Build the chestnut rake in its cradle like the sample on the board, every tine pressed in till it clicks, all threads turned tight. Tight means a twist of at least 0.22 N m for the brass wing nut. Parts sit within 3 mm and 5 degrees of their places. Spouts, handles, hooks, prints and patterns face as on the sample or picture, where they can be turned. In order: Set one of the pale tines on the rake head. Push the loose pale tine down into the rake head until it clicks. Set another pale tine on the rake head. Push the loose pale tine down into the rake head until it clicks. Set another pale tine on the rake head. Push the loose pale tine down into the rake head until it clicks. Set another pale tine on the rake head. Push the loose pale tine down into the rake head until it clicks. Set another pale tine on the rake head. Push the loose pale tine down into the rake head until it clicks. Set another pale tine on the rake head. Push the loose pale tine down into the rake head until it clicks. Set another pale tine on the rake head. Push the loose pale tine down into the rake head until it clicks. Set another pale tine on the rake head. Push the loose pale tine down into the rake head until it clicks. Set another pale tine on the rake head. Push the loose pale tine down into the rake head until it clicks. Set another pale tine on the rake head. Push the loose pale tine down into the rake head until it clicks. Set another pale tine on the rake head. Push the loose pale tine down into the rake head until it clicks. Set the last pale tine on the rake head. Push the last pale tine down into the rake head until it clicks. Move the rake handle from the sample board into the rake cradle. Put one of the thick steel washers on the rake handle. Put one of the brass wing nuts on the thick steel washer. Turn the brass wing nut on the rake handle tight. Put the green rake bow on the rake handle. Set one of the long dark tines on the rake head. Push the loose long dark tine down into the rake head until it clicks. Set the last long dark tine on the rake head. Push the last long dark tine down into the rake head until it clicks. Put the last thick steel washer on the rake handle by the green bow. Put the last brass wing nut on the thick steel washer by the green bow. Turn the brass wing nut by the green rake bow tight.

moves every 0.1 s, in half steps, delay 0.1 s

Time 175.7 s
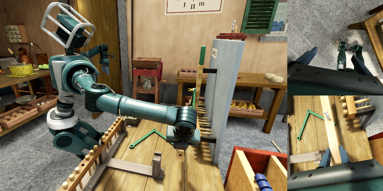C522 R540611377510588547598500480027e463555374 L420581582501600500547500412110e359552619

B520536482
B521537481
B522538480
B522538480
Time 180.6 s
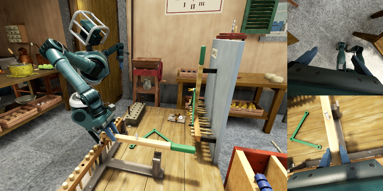C522 R474614392546588489476500403027e398519432 L445581636501600500529500404110e392552684

hold
hold
R495500493
R490502487
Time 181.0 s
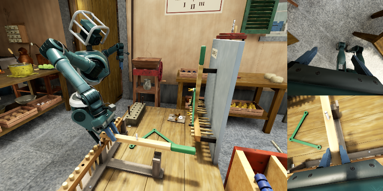C522 R473614391546588489477500403027e398520431 L445581636501600500529500404110e392552684

R486504484
R485504485498502496500
R486502484
R486502484
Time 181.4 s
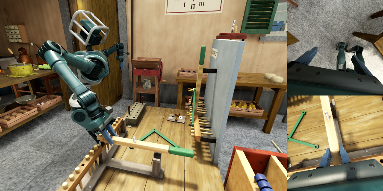C522 R470615388547587488476500403027e395522431 L445581636501600500529500404110e392552684

R493502490500500500500
R498504496499502503500
R500506500499502503500
R500508500499502503500
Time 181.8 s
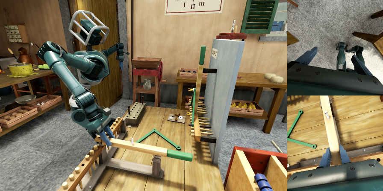C522 R469616387545589488475499403027e397522431 L445581636501600500529500404110e392552684

R500508500
R500508500e501506497
R500510500e498510496
R500512500e500510496
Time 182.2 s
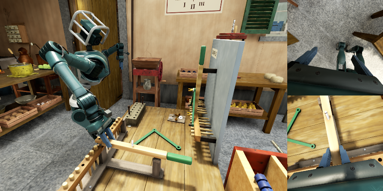C522 R469618387544589488474499403027e398523430 L445581636501600500529500404110e392552684

R500510500e500508496
R500506500e498508496
R500504500499498503500e504502498
R500504500497496503500e504502498
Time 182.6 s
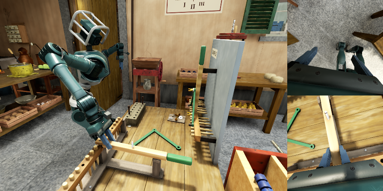C522 R469620387545588487475499403027e398524429 L445581636501600500529500404110e392552684

R501504502497494503500
R501506502499494503500
R500506500
R500506500
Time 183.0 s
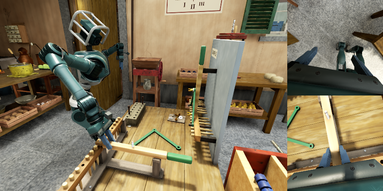C522 R469621387545589487477497403027e398524429 L445581636501600500529500404110e392552684

R500504500502502499500
R500504500
R501504502502502499500
R499502503502502499500
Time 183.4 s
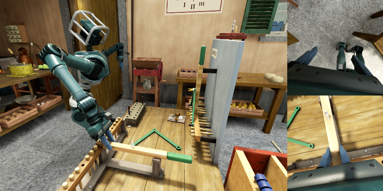C522 R469621387546588487476498403027e397525429 L445581636501600500529500404110e392552684

R500502504
hold
R502502504
R501504502502500499500
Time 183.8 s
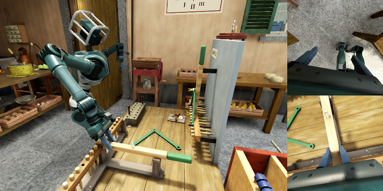C522 R469621387546588487476498403027e397525429 L445581636501600500529500404110e392552684

R500506500504500500500
R499508498504500500500
R499510498
R499512498
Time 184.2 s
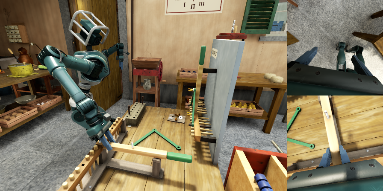C522 R469623387547587488476500403027e396527429 L445581636501600500529500404110e392552684

R500510500501500502500
R500510500
R500510500500500500500
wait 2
R500506500
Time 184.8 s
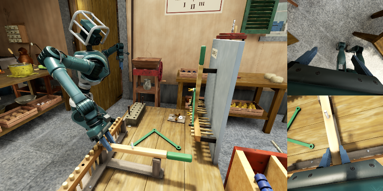C522 R469623387547587488476500403027e396528428 L445581636501600500529500404110e392552684

R500502500499500498500
R500500500499498498500
hold
R502500499
hold
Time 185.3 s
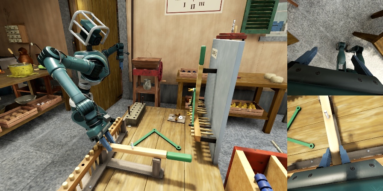C522 R469623387547587489477500403027e396528428 L445581636501600500529500404110e392552684

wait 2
R500498500
hold
R500500500
R500502500498500501500
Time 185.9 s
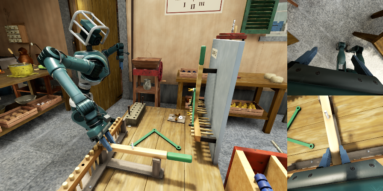C522 R469623387547587489477500403027e396528428 L445581636501600500529500404110e392552684

R500506500499500503500
R500506500501498502500
R500504500
hold
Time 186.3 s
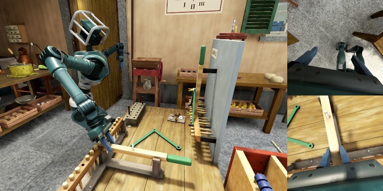C522 R469624387546588489477500403027e397528428 L445581636501600500529500404110e392552684

hold
R500504500499500503518
hold
R501502502500500500500
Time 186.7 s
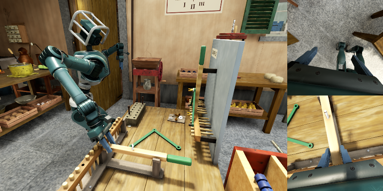C522 R469625387545589489477499403041e398527428 L445581636501600500529500404110e392552684

hold
R500496500
R500474500500498500500
R500448500498496501500
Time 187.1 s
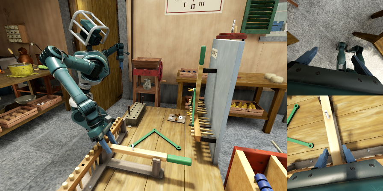C522 R470623387545589489477500403045e398526428 L445581636501600500529500404110e392552684

R502426505493488505500e486464522
R509420511492480508500e486464524
R507446510494484507500e484488514
Re476520500
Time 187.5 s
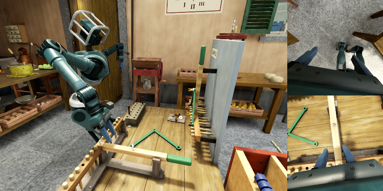C522 R470608389542590489488494401045e394520433 L445581636501600500529500404110e392552684

Re471538493
Re471544493
Re471548493
Re473550494
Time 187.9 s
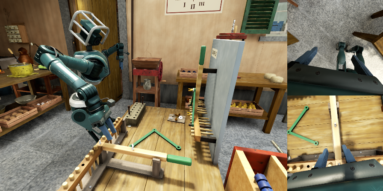C522 R471608389542590490488494401045e388529431 L445581636501600500529500404110e392552684

Re476550495
R504498505501498502486e482546495
R520486526496488506500e505506496
R542476551491476510500e526472495
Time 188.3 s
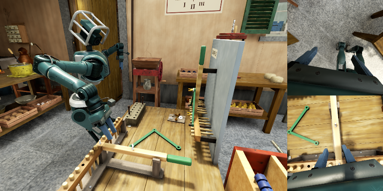C522 R472607391541591490491493401036e385536430 L445580636501600500529500404110e392552684

R558482573488468512500e542466490
R566492580488466512500e550478484
R569498581490466511500e557486481
R570500583490468513500e567492479
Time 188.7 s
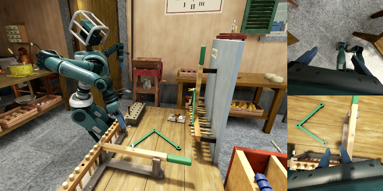C522 R485604407535593491517485403031e396531428 L445580636501600500529500404110e392552684

R570502583492468512500e569500478
R570502583492466512500e574508478
R570500583492466512500e576516479
R568500584492468512500e584526482
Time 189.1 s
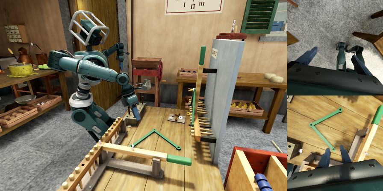C522 R500604425528596493541481411031e412532423 L445581636501600500529500404110e392552684

R567500582493468510500e588538485
R569502581493466510500
R570502583494466511500
R568502584496466511500
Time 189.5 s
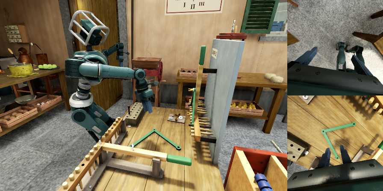C522 R516604445521598495566482427031e432542421 L445581636501600500529500404110e392552684

R568500584496466511500
R570500583496466511500
R570502583498466510500
R569502586498466510500e607570560
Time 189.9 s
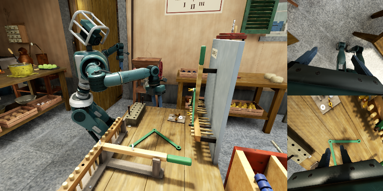C522 R531604463514599497583486446031e455560427 L445581636501600500529500404110e392552684

R569502586498464510500e603550570
R569502586498464510500e598534579
R567508582498466510500
R563516577500466509500
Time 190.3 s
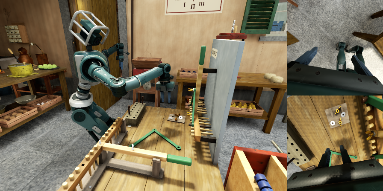C522 R545605481507600498595493470031e476569443 L445581636501600500529500404110e392552684

R553536566501468506500
R541554552501472506500
R527572532500478504500
R514582518502482504500
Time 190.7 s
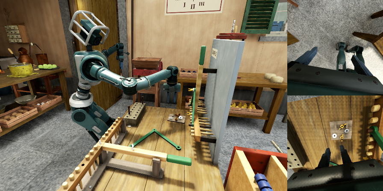C522 R553615490503600499599497487031e485573456 L445581636501600500529500404110e392552684

R505588507501486502500
R501586502501488502500
R500578500501490502500
R499562498501492502500
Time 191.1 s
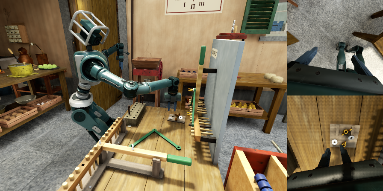C522 R553634491500600500600500497031e485579459 L445581636501600500529500404110e392552684

R499534498
hold
hold
hold
hold
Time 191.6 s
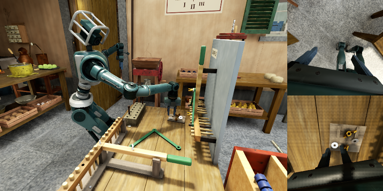C522 R553638491500600500600500499031e485581460 L445581636501600500529500404110e392552684

R499518503
R497536503
R496540502
R497528499
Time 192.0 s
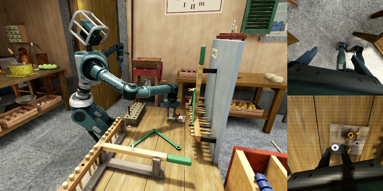C522 R553644491500600500600500499031e484583460 L445581636501600500529500404110e392552684

R500514500
hold
R500502500
R500500500500500500469
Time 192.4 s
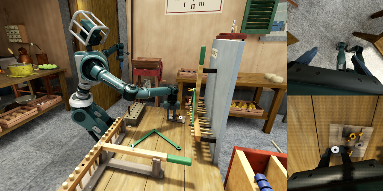C522 R553646491500600500600500499031e484583461 L445581636501600500529500404110e392552684

R500500500
hold
hold
R500496500
R500474500
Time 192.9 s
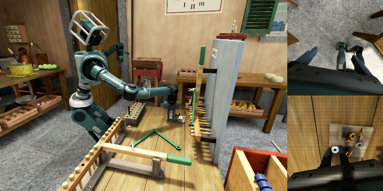C522 R553646491500600500600500499023e484583461 L445581636501600500529500404110e392552684

R500446500
R500416500
R500398500
R500390500
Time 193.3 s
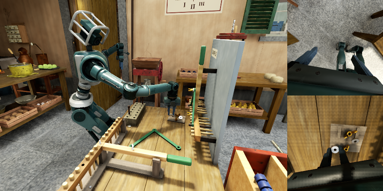C522 R553632491500600500600500499023e485578458 L445581636501600500529500404110e392552684

R494390496
R478398481
R461412462
R444440444
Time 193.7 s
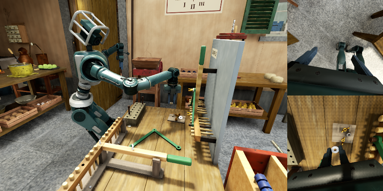C522 R549608487501600500600499499023e484570452 L445581636501600500529500404110e392552684

R430468430
R423488425
R419496422
R419502422
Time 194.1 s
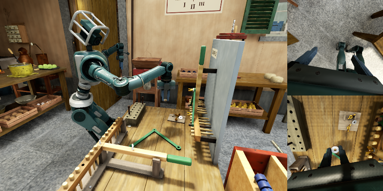C522 R535603474501600500600499499023e469566436 L445581636501600500529500404110e392552684

R419502422
R420500424
R419498422
R419500422
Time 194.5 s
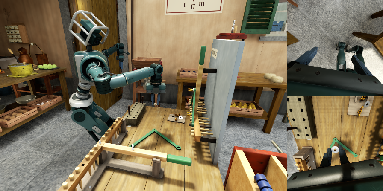C522 R516603455500600500600500499023e447554423 L445581636501600500529500404110e392552684

R421500421
R421500421e399432490
R421500421e405446498
R422498423e408454506
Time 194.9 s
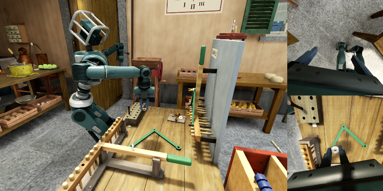C522 R499603438500600500600500499023e426539421 L445581636501600500529500404110e392552684

R419498422e411460511
R419500422
R419500422
R421500421
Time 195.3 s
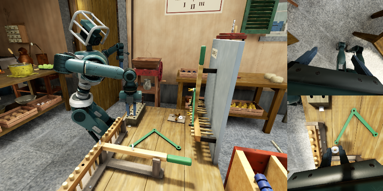C522 R484603424500600500600500499023e408532424 L445580636501600500529500404110e392552684

R422500423
R420500424e440498518
R424502427
R438506438
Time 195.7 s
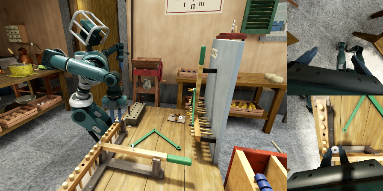C522 R467603407500600500600500499023e395530428 L445581636501600500529500404110e392552684

R453512453
R462520464
R467528469
R477536477
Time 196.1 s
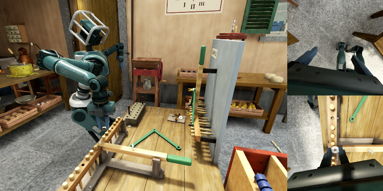C522 R456608396500600500600500499023e391531429 L445581636501600500529500404110e392552684

R487538486e498520495
R496526495e498514496
hold
hold
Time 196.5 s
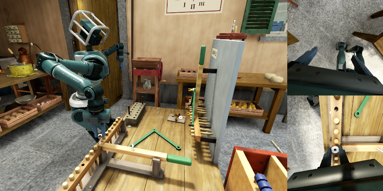C522 R454613394500600500600500499023e391534428 L445581636501600500529500404110e392552684

hold
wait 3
R501502493
R500504485
R501506482
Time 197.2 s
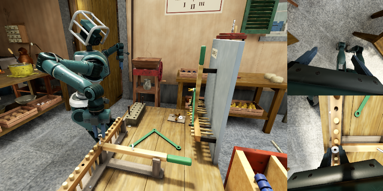C522 R455613394500600500600500499023e392534428 L445581636501600500529500404110e392552684

R500506485
R500504491
hold
hold
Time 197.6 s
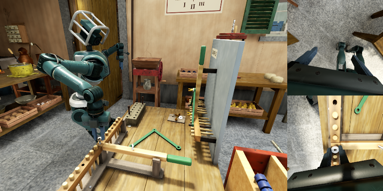C522 R455614391500600500600500499023e393535427 L445581636501600500529500404110e392552684

hold
R498504501
R498510501
R500514500
R502516499
